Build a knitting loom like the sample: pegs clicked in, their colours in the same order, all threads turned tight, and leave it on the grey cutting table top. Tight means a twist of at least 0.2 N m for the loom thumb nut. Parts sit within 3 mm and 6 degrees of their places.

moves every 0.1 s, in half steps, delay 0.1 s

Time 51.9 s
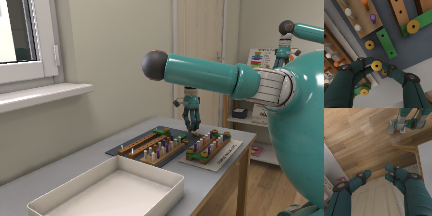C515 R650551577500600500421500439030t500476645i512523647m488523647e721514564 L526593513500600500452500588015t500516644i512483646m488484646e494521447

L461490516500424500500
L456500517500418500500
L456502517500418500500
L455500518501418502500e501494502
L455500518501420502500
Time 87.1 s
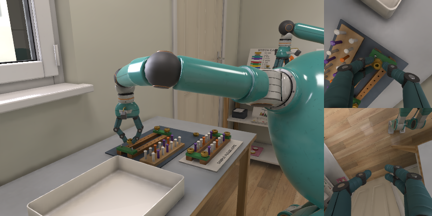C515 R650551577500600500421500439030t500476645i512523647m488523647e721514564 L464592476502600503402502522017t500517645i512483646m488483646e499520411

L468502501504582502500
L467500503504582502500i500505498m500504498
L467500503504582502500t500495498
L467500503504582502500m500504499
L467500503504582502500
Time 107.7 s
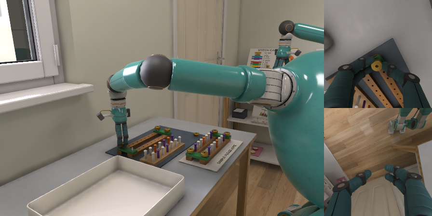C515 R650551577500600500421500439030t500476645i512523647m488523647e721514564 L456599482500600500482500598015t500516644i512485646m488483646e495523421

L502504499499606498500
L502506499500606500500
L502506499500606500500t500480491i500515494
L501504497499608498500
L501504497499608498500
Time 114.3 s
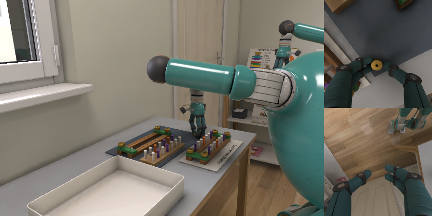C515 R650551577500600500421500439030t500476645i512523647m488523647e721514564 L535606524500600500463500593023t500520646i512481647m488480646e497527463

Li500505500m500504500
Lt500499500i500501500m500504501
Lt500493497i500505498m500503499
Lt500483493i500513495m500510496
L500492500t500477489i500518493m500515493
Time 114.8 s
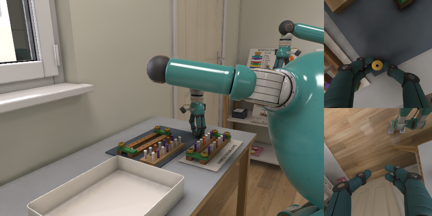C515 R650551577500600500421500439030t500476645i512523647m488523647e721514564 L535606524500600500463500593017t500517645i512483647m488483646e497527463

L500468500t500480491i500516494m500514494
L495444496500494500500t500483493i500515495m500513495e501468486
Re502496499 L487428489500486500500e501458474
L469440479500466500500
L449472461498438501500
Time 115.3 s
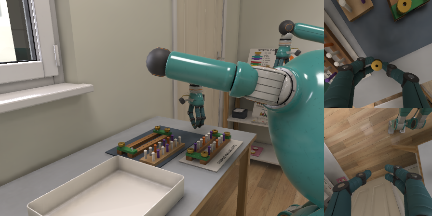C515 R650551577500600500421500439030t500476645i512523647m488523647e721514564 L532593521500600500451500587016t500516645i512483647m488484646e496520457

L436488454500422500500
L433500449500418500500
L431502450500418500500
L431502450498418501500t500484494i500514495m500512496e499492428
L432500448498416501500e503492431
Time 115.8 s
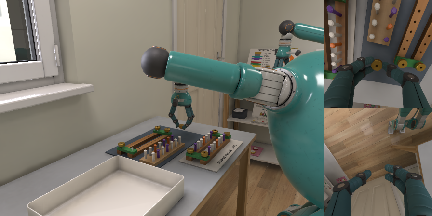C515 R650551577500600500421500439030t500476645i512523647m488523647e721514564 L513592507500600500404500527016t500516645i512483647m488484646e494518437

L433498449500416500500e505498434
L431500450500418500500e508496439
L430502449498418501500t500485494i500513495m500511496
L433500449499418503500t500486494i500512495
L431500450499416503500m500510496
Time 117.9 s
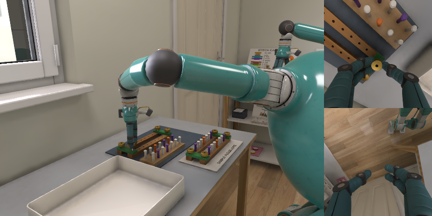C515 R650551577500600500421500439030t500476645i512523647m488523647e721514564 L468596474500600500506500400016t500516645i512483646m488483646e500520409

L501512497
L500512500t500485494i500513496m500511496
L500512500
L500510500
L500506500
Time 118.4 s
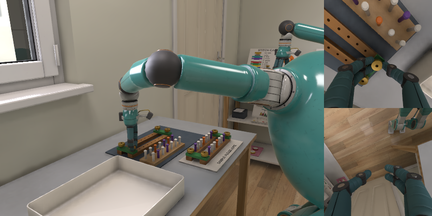C515 R650551577500600500421500439030t500476645i512523647m488523647e721514564 L468599473500600500506500400016t500516645i512483647m488484646e500520409

hold
hold
L499506498499544498500
L499506498499590498500
L500506500499606498500
L498506501500606500500
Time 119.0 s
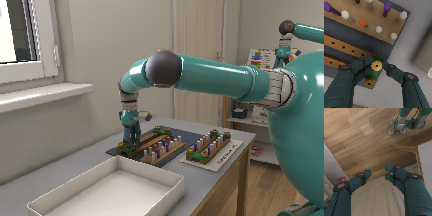C515 R650551577500600500421500439030t500476645i512523647m488523647e721514564 L468599474500600500455500411016t500516645i512483647m488484646e499520409

L500506500500606500500e500494504
L500506500499608498500
L500506500499608498500
L500506500499608498500
L500506500500608500500
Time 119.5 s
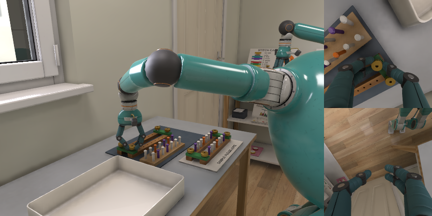C515 R650551577500600500421500439030t500476645i512523647m488523647e721514564 L467599474500600501401500490016t500516645i512483647m488484646e499520410

L500506500500608500500
L502506499497606499500
L502506499497606499500
L502506499499608498500
L502506499499608498500
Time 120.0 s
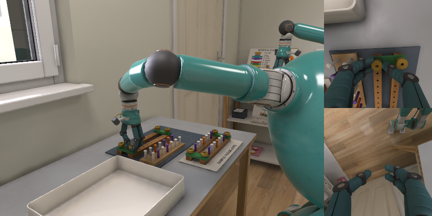C515 R650551577500600500421500439030t500476645i512523647m488523647e721514564 L467599474500600500438500579016t500516646i512484647m488484646e499520410

L502506499500608500500
L502506499500608500500
L501506497499606498500
L501506497499608498500e500496504
L501506497499608498500
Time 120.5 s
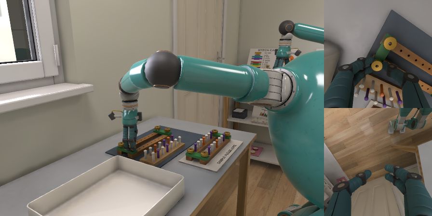C515 R650551577500600500421500439030t500476645i512523647m488523647e721514564 L468599475500600500533500594016t500517646i512484647m488484646e499520410

L501506497500608500500
L501506497500606500500
L501506497499606498500
L500506496499608498500
L500506496499608498500
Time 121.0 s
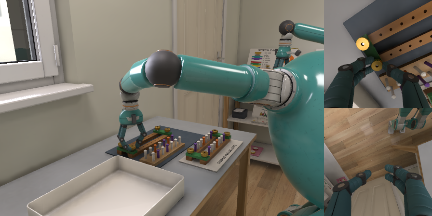C515 R650551577500600500421500439030t500476645i512523647m488523647e721514564 L468599474500600500598500522016t500517646i512484647m488484646e499520410

L498506497499606498500
L498506497499606498500
L499506498500608500500
L499506498500604500500
L499506498499580498500
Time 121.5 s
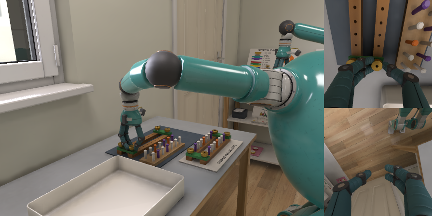C515 R650551577500600500421500439030t500476645i512523647m488523647e721514564 L468599474500600500572501430016t500516646i512484647m488484646e499521409

L499506498499554498500
L499506498500528500500
hold
hold
R480506498500486500500 Lt500489496i500509497m500508498
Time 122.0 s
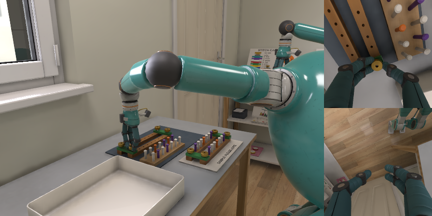C515 R650551577500600500421500439030t500476645i512523647m488523647e721514564 L468599474500600501552501415016t500516646i512484647m488484646e500521409

R457512495500472500500 Lt500496499i500503499m500503499
R432518491500456500500 Lt500501500i500499500m500499500
R412524489500442500500 L500504500t500502500i500498500m500498500
R402526488500436500500 L500488500t500503500i500497500m500497500
R402528488500436500500 L500466500t500504500i500496500m500496500
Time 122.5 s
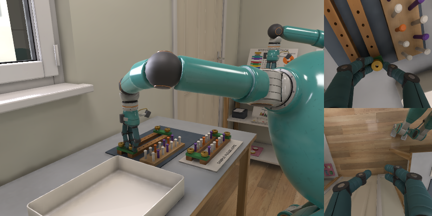C515 R630556575500600500455500411030t500476645i512523647m488523647e704512576 L468599474500600500552500415021t500519646i512481647m488481646e500521409

R404528487500434500500e407496543 L500436500500498500500t500506500i500496500m500495500
R404528487501434502500 L501418502499496498500t500504500m500497501
R402526488501434502500 L505422513500482500500
R402528488500434500500 L509440523500462500500
R402528488500434500500e398510516 L513464530500440500500
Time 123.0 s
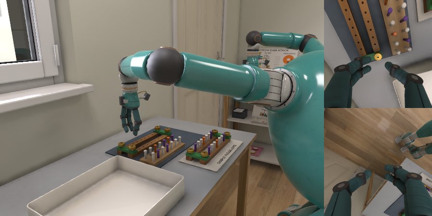C515 R603564571501600500517500401030t500476645i512523647m488523647e676513586 L469580476500600500565500424030t500524646i512477647m488477647e500518408

R402528488501434502500 L513486534500424500500
R401526487499434503500 L515496537500416500500
R402528488498434501500 L515498537500416500500
R403528490501434502500 L518500538500416500500
R404528487501434502500e406520483 L518502538500416500500
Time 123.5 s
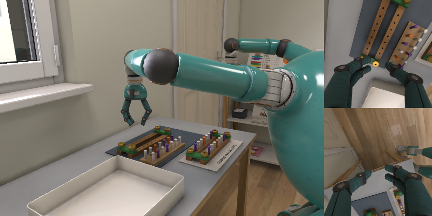C515 R576572567501600500572499431030t500476645i512523647m488523647e649519586 L473578486500600500600500490030t500524646i512477647m488477647e498519415

R407526488501436502500e410516477 L516502539500416500500
R412524489501440502500e419518474 L516500539500416500500
R430520492501454502500 L518500538500416500500e494494534
R453512495501468502500 L518500538501416502500
R478504499501484502500 L516498539501416502500
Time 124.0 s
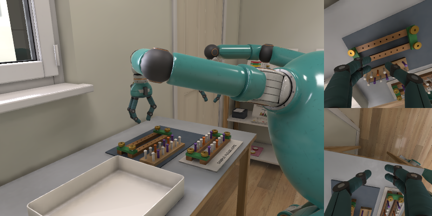C515 R555578564501600500596499473030t500476645i512523647m488523647e629524580 L478578497500600500576500565030t500524646i512477647m488477647e496519424

R495502499 L518500538500416500500
L516500539500416500500
L516500539501416502500
L516500539501416502500
L519500540500416500500
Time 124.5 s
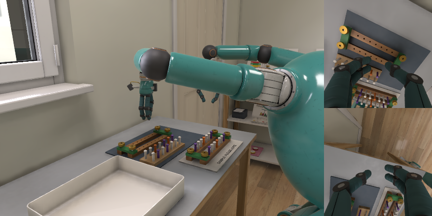C515 R554578564500600500597500475030t500476645i512523647m488523647e628524579 L483578507500600500507500600030t500524646i512477647m488477647e494520434

L519500540500414500500e500494539
L516500539500416500500e502490538
L516500539501416502500
L518500538501416502500
L517502536500416500500
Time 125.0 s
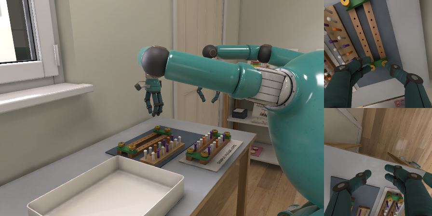C515 R555578564500600500597500474030t500476645i512523647m488523647e628524579 L488578518500600500433500574030t500524646i512477647m488477647e494518444

L516500539500416500500
L516500539501416502500
L516500539501416502500e508492537
L516500539500416500500e510490541
L518500538500416500500
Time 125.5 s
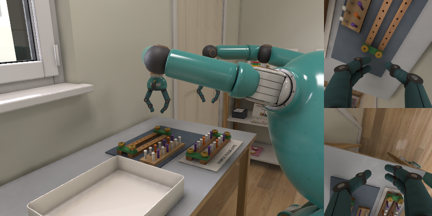C515 R555578564500600500597500474030t500476645i512523647m488523647e628524579 L492578529500600500400500504030t500524646i512477647m488477647e496517455

L518500538501416502500
L516500539501416502500
L516500539501418502500
L517500536501422502500
L512500528503438501500
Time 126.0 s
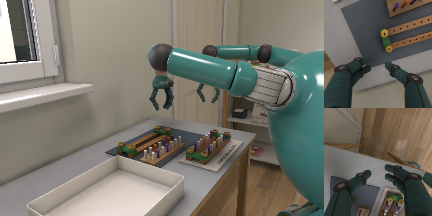C515 R554578564500600500597500474030t500476645i512523647m488523647e628524579 L497578540500600499426499432030t500524646i512477647m488477647e499517466

L508498518502458499500
L503500510500478500500
hold
L500500500
hold
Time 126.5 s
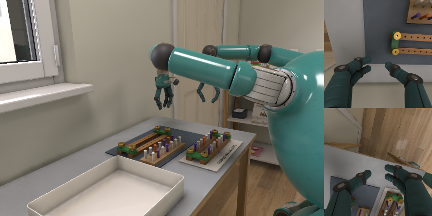C515 R554578564500600500597500474030t500476645i512523647m488523647e628524579 L498578542500600500441500419030t500524646i512477647m488477647e500517468

B500500501
B502504509
B504512525
B506519542
B508525554
B509529562
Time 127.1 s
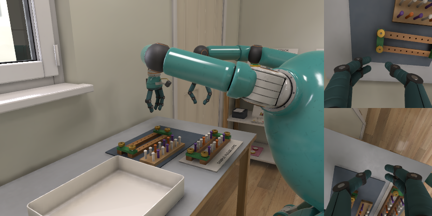C515 R535578552500600500599500486030t500476645i512523647m488523647e607524575 L482578523500600500451500413030t500524646i512477647m488477647e492517450

B509530564
B508528560
B507524552
B506517539
B503509521
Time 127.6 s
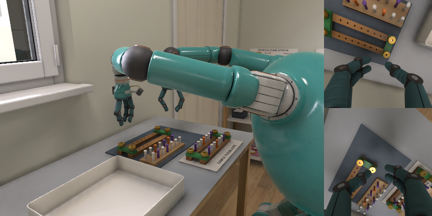C515 R503578523500600500600500507030t500476645i512523647m488523647e568524561 L457578484500600500470500405030t500524646i512477647m488477647e483517414

hold
hold
hold
hold
hold
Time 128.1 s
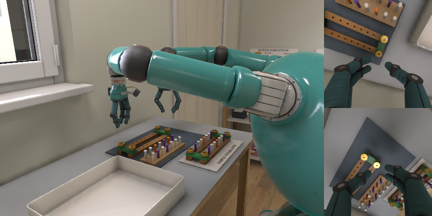C515 R502578522500600500600500508030t500476645i512523647m488523647e567524560 L457578482500600500471500404030t500524646i512477647m488477647e483517413

hold
hold
R500522498500488500500 L500522500500490500500
R498544498500476500500 L500544498500478500500
R496558499500468500500 L500558498500472500500
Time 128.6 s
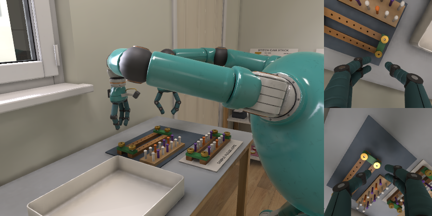C515 R502583521500600500599500517030t500476645i512523647m488523647e567526561 L456583482500600500479500402030t500524646i512477647m488477647e483519413

R495558497500466500500 L500558498500472500500
R497542496500476500500 L502544498500480500500
R500522500500488500500 L500524500502488500500
R500510500500494500500 L500508500
R500504500 L500502500
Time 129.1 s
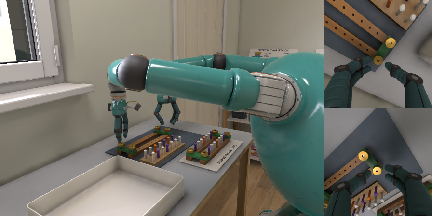C515 R502592521500600500594500535030t500476645i512523647m488523647e566532561 L456592482500600500495500400030t500524646i512477647m488477647e482523413

R500502500 L500502500
hold
hold
hold
R498510490 L499516496
R496520482 L499530494
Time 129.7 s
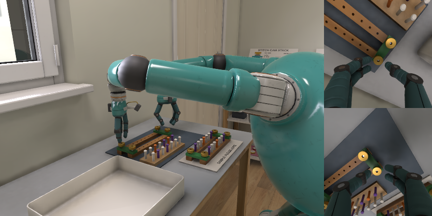C515 R501593521500600500594500535030t500476645i512523647m488523647e565533560 L456593482500600500495500400030t500524646i512477647m488477647e482524412

R495526487 L499530496
R497524496 L500518500
R500518502e500502500 L500510500
R502508502
R500502500 L500502500
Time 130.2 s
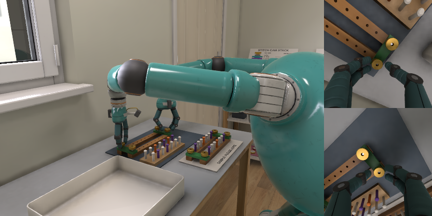C515 R501599519500600500594500535030t500476645i512523647m488523647e564535559 L456599481500600500495500400030t500524646i512477647m488477647e481526412

hold
hold
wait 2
Rt500505500i500495500m500495500 Lt500494500i500506500m500506500
R500500500500498500500 L502500498500498500500
Rt500505500i500495500m500495500 Lt500494500i500506500m500506500
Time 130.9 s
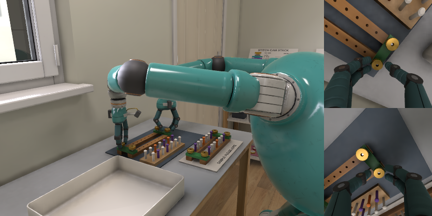C515 R501599519500600500594500535025t500479645i512521647m488521647e564535559 L456599481500600500495500400025t500522646i512479647m488480647e481526412

Rt500505500i500495500m500495500 L500500500m500502499
Rt500504499i500497499m500496499 Lt500494498i500504498m500506498
Rt500511496i500492497m500491497 Lt500488495i500509496m500510496
R500500500500510500500t500516493i500488495m500487495 L500500500500510500500t500484492i500512495m500513495
R500500500500526500500m500487495 L500498500500526500500t500485493i500511496
R500500500500558500500t500516493i500488496m500486495 L500498500500558500500t500484493i500512496m500513495
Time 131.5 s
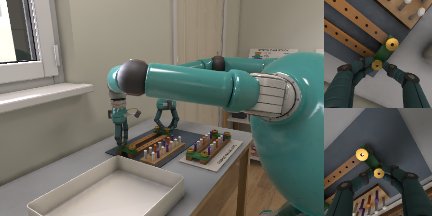C515 R501599519500600500595500531016t500483645i512516646m488518647e564535559 L456599481500600500490500400016t500517645i512483646m488483646e481526412

R500500500500588500500 L500500500500588500500t500483492i500514495m500514495
R500500500500600500500e500496500 L498500502500600500500t500482491i500515494m500515494
R500500500500602502500 L498500502498602500500t500481491e500502502
R500500502502604502500 L500500502498604500500m500516494
R500500502500604500500t500517493i500487496m500485495 L500498502500604498500t500480491i500516494
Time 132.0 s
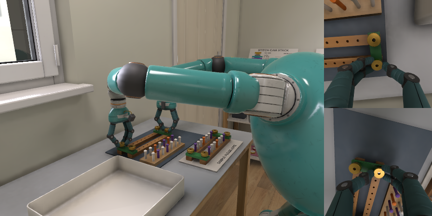C515 R501599519500600500586500449016t500483645i512516646m488517647e564534559 L456599481500600500419500442016t500516645i512483646m488484646e481527412

R500500500500604500500t500519492i500486495m500484494e500496500 L500500500500604498500
R502500500500604500500 L500500500500604500500e500498500
R502500500500604502500t500518492 L500498500500604500500
R500500500500604502500 L500498502500604500500
R500500500500606500500e500498500 L500502502498604500500
